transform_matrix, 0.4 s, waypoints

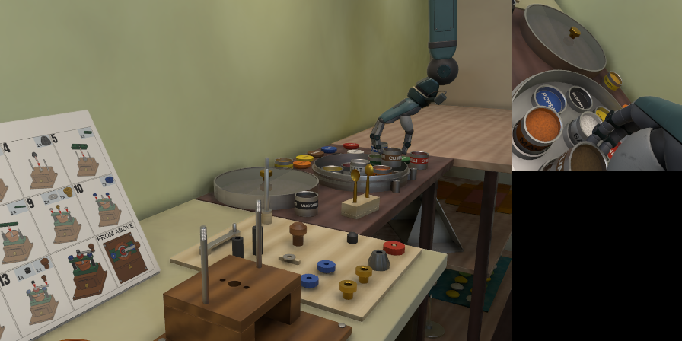R 465 116 945, 0 0 -100, 97 24 0, 44, tips 15 17 124, 24 76 125, 6 76 125. Base. Camera 160 1484 1250, 45 -86 -26, -89 -46 -1
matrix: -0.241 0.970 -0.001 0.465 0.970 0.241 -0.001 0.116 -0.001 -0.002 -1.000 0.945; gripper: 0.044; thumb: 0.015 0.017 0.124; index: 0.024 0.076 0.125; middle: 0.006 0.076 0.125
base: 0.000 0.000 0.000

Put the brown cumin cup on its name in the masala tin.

matrix: -0.242 0.970 -0.002 0.464 0.970 0.242 0.000 0.116 0.001 -0.002 -1.000 0.918; gripper: 0.029; thumb: 0.017 0.040 0.120; index: 0.023 0.064 0.123; middle: 0.006 0.064 0.122
